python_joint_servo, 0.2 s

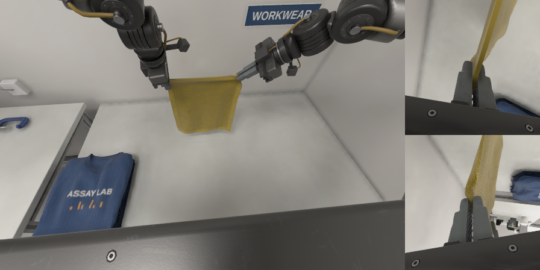R joints 116 50 -109 111 -38 16 67, 568 -178 1150, 29 65 -70, -94 4 -35, 4. L joints 125 12 -115 104 -62 9 97, 567 77 1131, 36 -7 -93, -93 -9 -35, 4. Torso joints 768. Base. Head -5 55. Camera 122 -7 1453, 57 -5 -82, -9 -100 0
right.servo_j([2.019, 0.873, -1.905, 1.930, -0.667, 0.275, 1.164])
right.gripper.move(0.004)
left.servo_j([2.190, 0.208, -1.999, 1.816, -1.077, 0.152, 1.686])
left.gripper.move(0.004)
torso.move(0.768)
base.move(0.000, 0.000, 0.000)
head.move(-0.086, 0.961)

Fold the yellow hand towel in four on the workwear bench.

right.servo_j([2.020, 0.890, -1.916, 1.922, -0.675, 0.298, 1.098])
right.gripper.move(0.000)
left.servo_j([2.223, 0.169, -2.010, 1.810, -1.118, 0.173, 1.649])
left.gripper.move(0.005)
head.move(-0.084, 0.960)
